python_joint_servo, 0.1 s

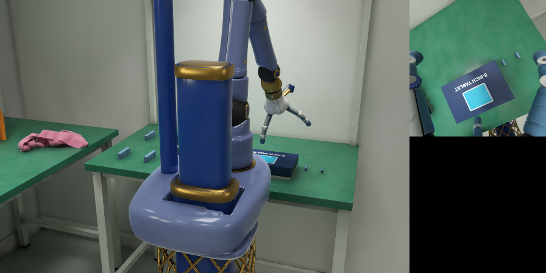R joints -1 2 -15 147 14 3 120, 409 -90 968, 45 -11 -89, -78 -53 -33, 142, tips 0 -101 133, 89 51 133, -89 51 134. Torso joints 554. Base. Camera -1147 -365 1463, 89 33 -32, 34 -94 -1
arm.servo_j([-0.010, 0.033, -0.270, 2.572, 0.251, 0.059, 2.102])
arm.gripper.move(0.142)
arm.move_thumb(0.000, -0.101, 0.133)
arm.move_index(0.089, 0.051, 0.133)
arm.move_middle(-0.089, 0.051, 0.134)
torso.move(0.554)
base.move(0.000, 0.000, 0.000)

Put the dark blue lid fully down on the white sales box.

finish()
